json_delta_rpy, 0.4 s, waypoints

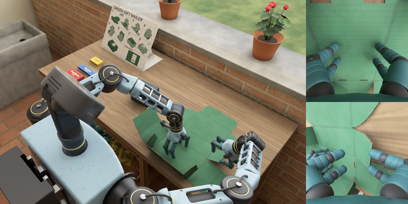R 582 -185 45, 0 54 -84, 0 -84 -54, 40, tips 19 -28 113, 19 28 112, -19 28 112, -19 -28 112. L 494 -23 19, 0 -11 -99, 100 -1 0, 72, tips 19 44 131, 19 -44 131, -19 -44 131, -19 44 131. Base. Camera -128 -483 1045, 52 51 -69, 70 -71 0

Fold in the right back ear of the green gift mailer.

{"right": {"position": {"x": 1.7, "y": 34.3, "z": 25.9}, "rotation": {"roll": 1.1, "pitch": 0.4, "yaw": -0.4}, "thumb": {"thumb_x": 0.0, "thumb_y": -0.1, "thumb_z": 0.1}, "index": {"index_x": 0.0, "index_y": -0.7, "index_z": -0.8}, "middle": {"middle_x": 0.0, "middle_y": -1.8, "middle_z": -1.0}, "ring": {"ring_x": 0.0, "ring_y": 0.0, "ring_z": 0.6}}, "left": {"position": {"x": -1.1, "y": 0.8, "z": -14.9}, "rotation": {"roll": -1.4, "pitch": 0.0, "yaw": -0.2}, "grip": 0.51, "thumb": {"thumb_x": -0.2, "thumb_y": -2.9, "thumb_z": 0.3}, "index": {"index_x": 0.0, "index_y": 4.9, "index_z": 3.0}, "middle": {"middle_x": 0.0, "middle_y": 0.8, "middle_z": -0.5}, "ring": {"ring_x": 0.0, "ring_y": -0.8, "ring_z": -0.6}}, "base": {"forward": 0.3, "left": -0.1, "turn_left": 0.0}}
